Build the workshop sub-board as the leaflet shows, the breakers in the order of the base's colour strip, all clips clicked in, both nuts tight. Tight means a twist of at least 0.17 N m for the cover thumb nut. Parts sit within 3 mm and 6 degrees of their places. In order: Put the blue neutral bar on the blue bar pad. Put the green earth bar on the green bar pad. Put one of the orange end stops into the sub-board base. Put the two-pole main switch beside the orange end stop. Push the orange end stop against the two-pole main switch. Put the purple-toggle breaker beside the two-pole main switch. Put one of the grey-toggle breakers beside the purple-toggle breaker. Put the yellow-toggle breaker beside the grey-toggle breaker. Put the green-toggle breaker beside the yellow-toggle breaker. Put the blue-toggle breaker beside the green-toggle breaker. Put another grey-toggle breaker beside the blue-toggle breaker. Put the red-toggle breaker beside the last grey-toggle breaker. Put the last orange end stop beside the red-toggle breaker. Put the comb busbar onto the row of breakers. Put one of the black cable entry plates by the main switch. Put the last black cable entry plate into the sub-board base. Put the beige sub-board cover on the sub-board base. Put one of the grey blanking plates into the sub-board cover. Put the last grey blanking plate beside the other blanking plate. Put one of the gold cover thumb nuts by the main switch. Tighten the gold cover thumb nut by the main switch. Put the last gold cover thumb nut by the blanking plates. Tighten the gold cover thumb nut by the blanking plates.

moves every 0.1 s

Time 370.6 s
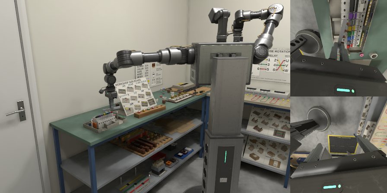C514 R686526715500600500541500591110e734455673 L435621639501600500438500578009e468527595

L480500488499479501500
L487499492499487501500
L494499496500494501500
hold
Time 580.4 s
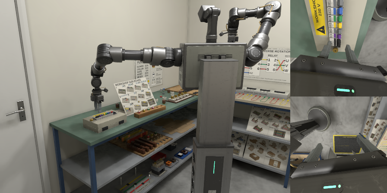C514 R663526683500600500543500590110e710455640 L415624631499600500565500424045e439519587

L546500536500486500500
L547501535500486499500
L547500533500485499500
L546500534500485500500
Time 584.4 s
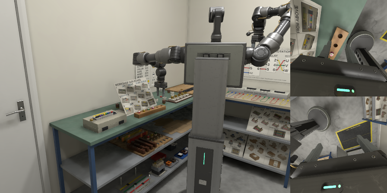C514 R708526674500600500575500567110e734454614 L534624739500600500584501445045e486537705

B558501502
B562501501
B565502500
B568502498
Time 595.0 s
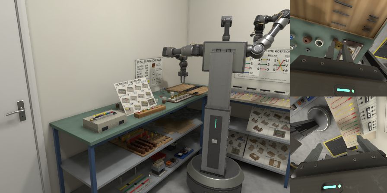C514 R776526811500600499578501562110e799455752 L605623883500600499579500438023e556533858

B466499520
B457499524
L498499497 B449499527
R499499498 B443499529
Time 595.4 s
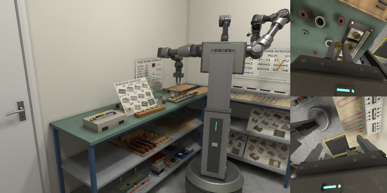C514 R763526801500600499574500567110e791455744 L588623860500600500583500444023e542533835

B439498534
R500500499 B434498537
B430497538
L499499498 B427497539
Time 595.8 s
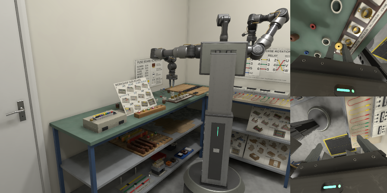C514 R745526785500600499566500575110e780455732 L565623825500600500588500453023e523533797

B425497540
B426497538
B427497538
B429497538
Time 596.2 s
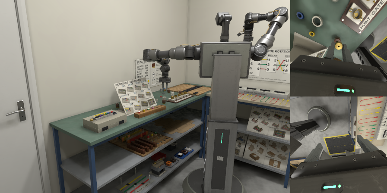C514 R728526764500600500557500582110e769455717 L544623783500600500593500464023e506533750

B432498536
B437498533
L501500501 B441498532
B447498529
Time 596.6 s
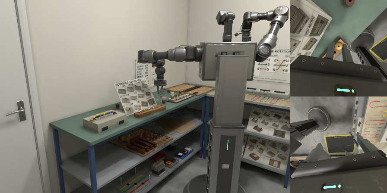C514 R716526746500600500549500587110e761455702 L531623747500600500596500473023e496533708

B454499524
B462499519
R502501503 B470499516
L501500503 B478499512
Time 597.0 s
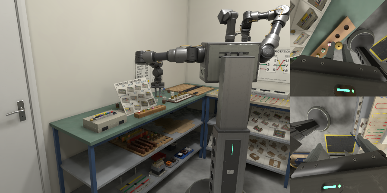C514 R710526734500600500544500590110e757455693 L525623725500600500598500479023e492533682

B487499506
hold
hold
hold
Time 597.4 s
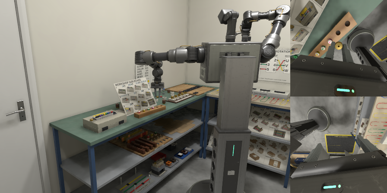C514 R710526733500600500543500590110e756455690 L525623723500600500598500479023e492533678

hold
L500500499
R500499497
hold
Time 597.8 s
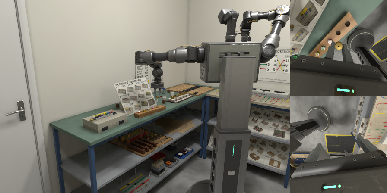C514 R709526733500600500543500590110e756455690 L525623723500600500598500479023e491533678

hold
hold
hold
hold
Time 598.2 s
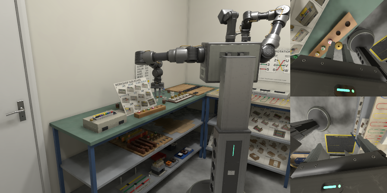C514 R710526734500600500543500590110e756455690 L525623723500600500598500479023e491533678

L497499493500495500500
L494500485500489500500
L488500472500478500500
L482500461500469500500
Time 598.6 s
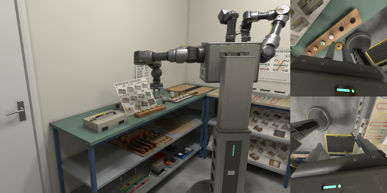C514 R710526734500600500543500590110e756455690 L522623716500600500600500499023e490532673

L476499454500461500500
L471499453500458500500
L464500458500457500500
L458500465500457500500
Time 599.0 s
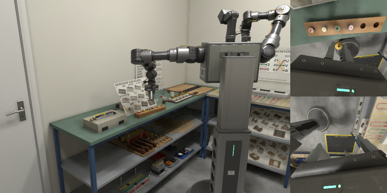C514 R710526733500600500543500590110e756455690 L509623699500600500585500553023e486528652

L452500473500457500500
L448500477500458500500
L446500479500458500500e501494472
L445500479500458500500e502497476
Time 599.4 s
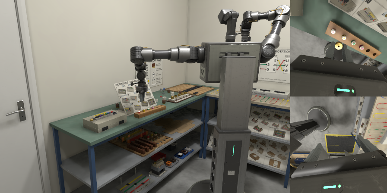C514 R710526733500600500543500590110e756455690 L492623691500600500548500588023e486524638

L445499480500457501500
L446499479499457501500
L446499480500457501500
L446500480500458501500
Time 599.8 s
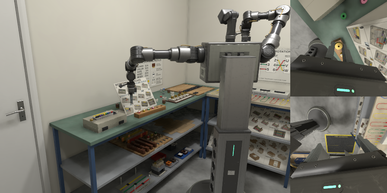C514 R710526733500600500543500590110e756455690 L467623682500600500483500598023e486523632

L447500479500458500500
L450500480500460500500
L455500483500465501500
L464499487500472501500
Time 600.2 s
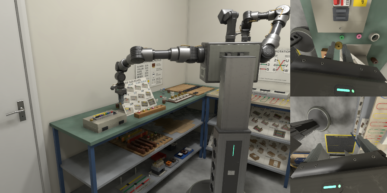C514 R709526733500600500543500590110e756455690 L448623674500600500436500577023e486524635

L475499491499480501500
L485499494499488500500
L493500498500495500500
hold
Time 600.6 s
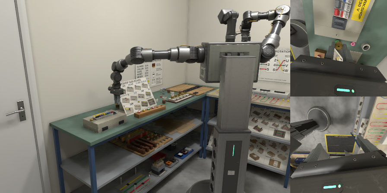C514 R710526733500600500543500590110e756455690 L442623672500600500425500566023e486525639

hold
hold
hold
hold
L502504498500499500500
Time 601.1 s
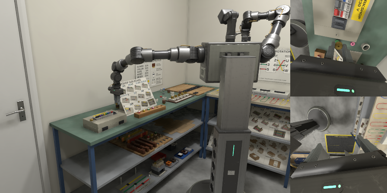C514 R710526733500600500543500590110e756455690 L442623672500600500425500566023e486525638

L503510495
L503516493500499500500
L503519494500499500500
L502517496
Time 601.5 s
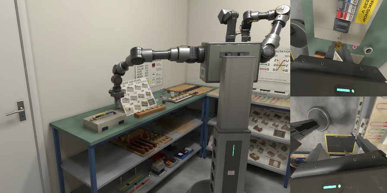C514 R710526733500600500543500590110e756455690 L443630670500600500424500565023e486526639

L501512499
L501506500
hold
hold
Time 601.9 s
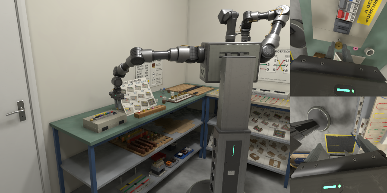C514 R710526734500600500543500590110e756455690 L444632670500600500424500565023e486526640

hold
hold
hold
L497502498500499500500
L494505495
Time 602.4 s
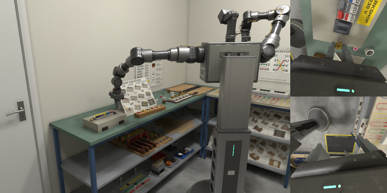C514 R710526733500600500543500590110e756455690 L443632669500600500424500564023e486526640

L494508495
L497509498
L500509500
L501508500
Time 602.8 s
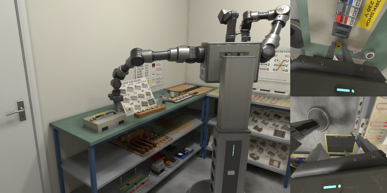C514 R710526733500600500543500590110e756455690 L442636668500600500423500564023e486528642

hold
L500502500
hold
hold
hold
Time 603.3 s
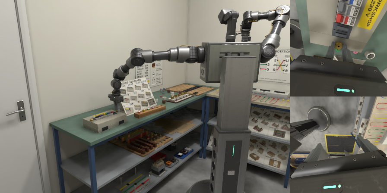C514 R710526733500600500543500590110e756455690 L442637669500600500423500564023e486528643

L500501499500512500500
L500501499500526500500
L500501499500543500500
L500501500500553500500
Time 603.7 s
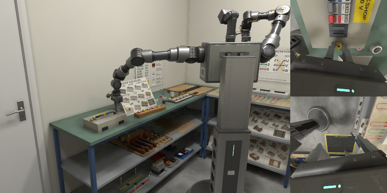C514 R710526733500600500543500590110e756455690 L442637668500600500446500584023e486528643

L500501500500559500500
L500501500500560500500
L499501500500561500500e501502499
L499501500500561500500
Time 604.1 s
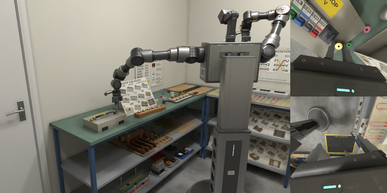C514 R710526733500600500543500590110e756455690 L442637668500600500523500597023e485528643

L499501500500561500500
L499501500500561500500
L500501500500561500500
L500501501500561500500
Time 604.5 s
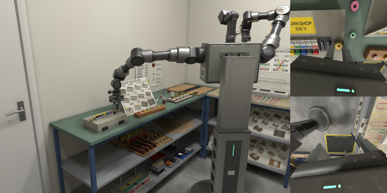C514 R710526733500600500543500590110e756455690 L442637668500600500587500550023e485528643

L500501501500561500500
L500501501500560500500
L500501501500560500500
L500500501500558500500
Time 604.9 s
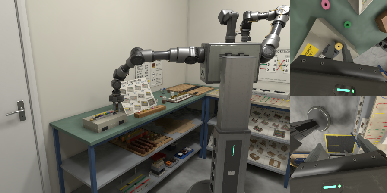C514 R710526733500600500543500590110e756455690 L442637668500600500596500471023e485527644

L501500501500551500500
L501500501500539500500
L501500501500522500500
L501500501500509500500
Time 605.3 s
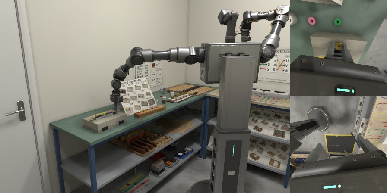C514 R709526733500600500543500590110e756455690 L442637668500600500567500426023e485526644

hold
hold
Re502503503 L501500501500499500510
L501500501500499500507
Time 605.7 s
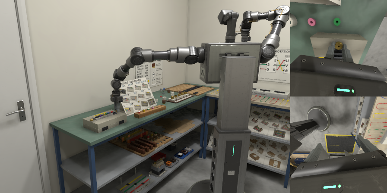C514 R709526733500600500543500590110e756455690 L442637668500600500565500424023e485527644

hold
L500500500500500500500
L500500499500498500500
L500499499500488500500
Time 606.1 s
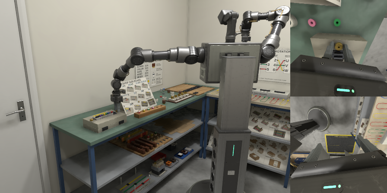C514 R710526733500600500543500590110e756456691 L442637669500600500565500424030e485527644

L500499499500474500500
L500499500500458500500
L500499500500448500500
L500499500500442500500
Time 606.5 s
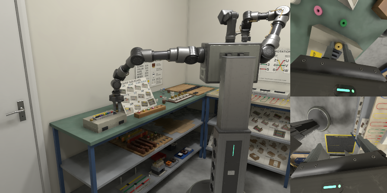C514 R710526733500600500543500590110e756456691 L442637668500600500590500456030e485527644

L500500500500441500500
L500500500500441500500
L501500500500441500500
L500500500500441500500
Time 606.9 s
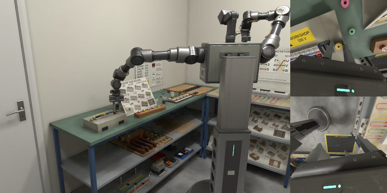C514 R710526733500600500543500590110e756456691 L442637668500600500590500543030e485527644

L500500500500440500500
L500499500500441500500
L501499500500441500500
L500500500500441500500
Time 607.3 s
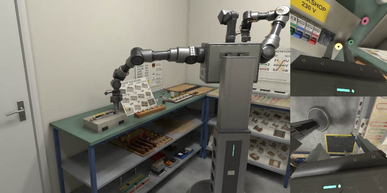C514 R710526733500600500543500590110e756456691 L442636668500600500532500595030e485527644

L500500500500440500500
L500500500499440500500
Re500500500 L500500500499441500500e500504497
L500500500500441500500
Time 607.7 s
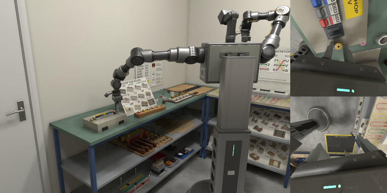C514 R710526733500600500543500590110e756456691 L442637668500600500454500589030e485528644

L500500501500440500500
L501500499500440500500
L501500500500441500500
L500499499500441500500
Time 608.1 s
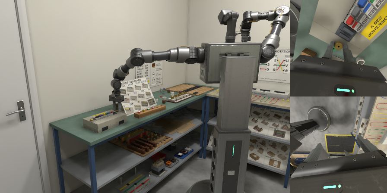C514 R710526733500600500543500590110e756456691 L442637668500600500404500527030e486528643

L500499500500441500500
L500500500500440500500
L500500500500440500500
L501500500500441500500
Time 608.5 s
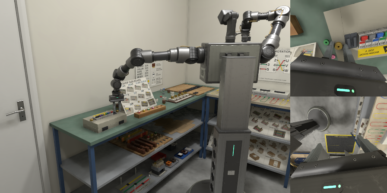C514 R710526733500600500543500590110e756456691 L442637668500600500414500449030e486528643

L501500500500441500500
L500500500500441500500
L500499500500442500500
L500500500500451500500
